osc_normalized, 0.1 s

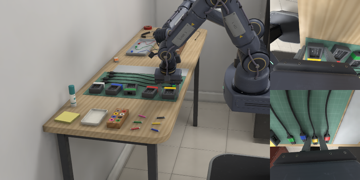R 407 32 818, -26 -3 -97, 13 -99 0, 28. L 404 231 824, 2 -26 -97, 100 8 0, 63. Base. Camera 117 1669 1484, 27 -88 -40, -96 -28 -4

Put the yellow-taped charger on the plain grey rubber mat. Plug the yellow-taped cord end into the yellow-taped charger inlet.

[0.000, 0.000, 0.000, 0.000, 0.000, 0.000, 1.00, 0.000, 0.000, 0.000, -0.002, 0.003, 0.000, 0.58, 0.000, 0.000, 0.000]
